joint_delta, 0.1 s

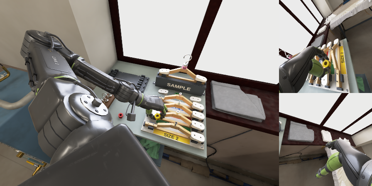R joints 94 27 -65 87 -120 96 -129, 580 -113 398, 0 0 -100, 100 0 0, 96, tips 15 -12 123, 21 106 124, 4 106 125, -13 107 122, -28 104 102. L joints 38 97 -79 137 10 -17 62, 325 271 123, 19 -13 -97, -83 51 -23, 21, tips 15 -29 124, 24 -65 125, 6 -64 125, -10 -42 56, -22 -42 51. Torso joints 469. Base. Head 54 48. Camera 70 66 640, 39 54 -74, 81 -59 0

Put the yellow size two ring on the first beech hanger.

R500501500501500501501500 L437468604475708528277484t501493498i499505498m500503499r500500500l501501500 B500500500
